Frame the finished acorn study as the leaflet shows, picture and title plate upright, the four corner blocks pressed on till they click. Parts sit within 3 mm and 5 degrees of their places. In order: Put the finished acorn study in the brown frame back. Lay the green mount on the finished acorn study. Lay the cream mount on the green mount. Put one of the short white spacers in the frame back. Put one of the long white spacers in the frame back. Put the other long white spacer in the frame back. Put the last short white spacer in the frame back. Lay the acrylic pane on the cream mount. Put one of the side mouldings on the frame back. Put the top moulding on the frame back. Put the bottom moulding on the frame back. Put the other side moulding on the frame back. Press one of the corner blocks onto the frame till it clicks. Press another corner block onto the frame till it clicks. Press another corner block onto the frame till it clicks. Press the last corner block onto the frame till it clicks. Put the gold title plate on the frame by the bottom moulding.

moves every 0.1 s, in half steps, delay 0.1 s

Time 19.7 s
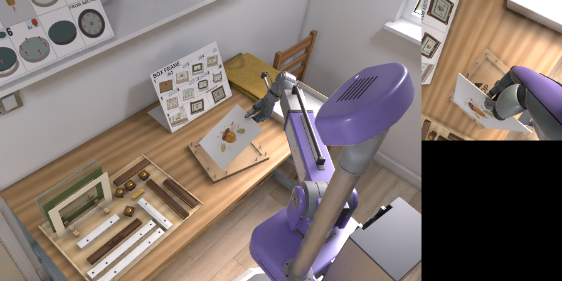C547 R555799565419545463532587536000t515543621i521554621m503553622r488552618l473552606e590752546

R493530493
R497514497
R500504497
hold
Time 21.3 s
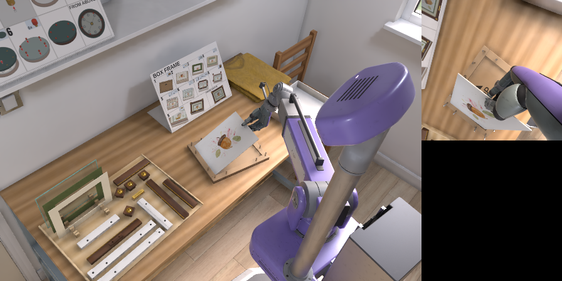C547 R553810564417544466532588534000t515543621i521554621m503553622r487552619l473552606e589761544

R507518504497500500500
hold
hold
hold
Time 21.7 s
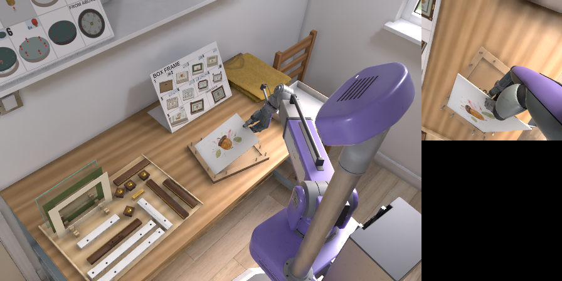C547 R554813565416543466532589533000t515543621i521554621m503553622r487552619l473552606e590764545

R496490496
R493482496503500500500
R491474495t501530482m502492496r501497499
R494472495
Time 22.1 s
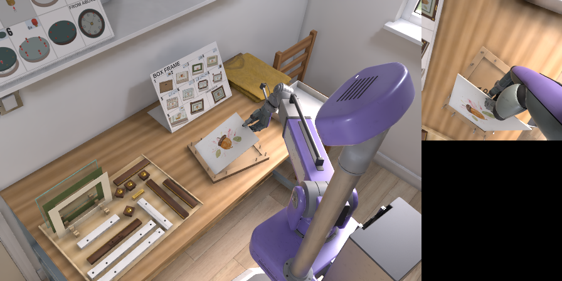C547 R553811565417544466533588534000t515543621i521554621m503553622r487552619l473552606e590763545

R496474496
R494478498503498500500
R497486497
hold
